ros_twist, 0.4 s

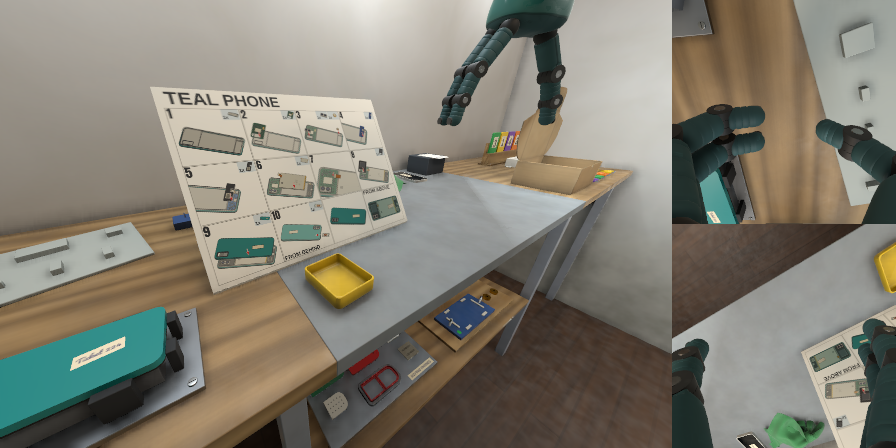R 510 -282 232, 0 0 -100, 0 100 0, 126, tips 0 -75 146, 12 74 147, -12 74 147. L 393 429 81, -6 -2 -100, 95 31 -6, 39, tips 0 34 134, 12 -22 131, -12 -22 131. Base. Camera 199 -12 226, 90 -12 -43, -13 -99 0

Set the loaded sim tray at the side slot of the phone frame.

right_twist: {linear: {x: 0.000, y: 0.000, z: 0.000}, angular: {x: 0.00, y: 0.00, z: 0.00}}
right_gripper: {position: 0.126}
right_thumb: {thumb_x: 0.000, thumb_y: 0.000, thumb_z: 0.000}
right_index: {index_x: 0.000, index_y: 0.000, index_z: 0.000}
right_middle: {middle_x: 0.000, middle_y: 0.000, middle_z: 0.000}
left_twist: {linear: {x: -0.007, y: 0.258, z: -0.010}, angular: {x: 0.03, y: -0.12, z: -0.12}}
left_gripper: {position: 0.024}
left_thumb: {thumb_x: 0.000, thumb_y: -0.017, thumb_z: -0.001}
left_index: {index_x: 0.000, index_y: 0.002, index_z: 0.000}
left_middle: {middle_x: 0.000, middle_y: 0.005, middle_z: 0.000}
cmd_vel: {linear: {x: 0.000, y: 0.000}, angular: {z: 0.000}}
